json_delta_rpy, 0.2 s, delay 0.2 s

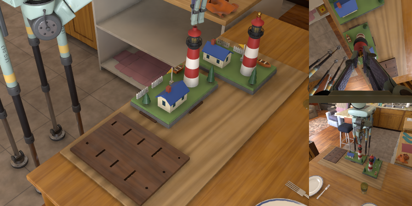R 712 282 325, 0 0 -100, 92 -38 0, 11. Base. Camera 1373 -680 996, -49 55 -68, 75 66 0

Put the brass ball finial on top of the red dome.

{"arm": {"position": {"x": 0.0, "y": 0.0, "z": -3.9}, "rotation": {"roll": 0.3, "pitch": -0.3, "yaw": 0.0}, "grip": 0.07}}
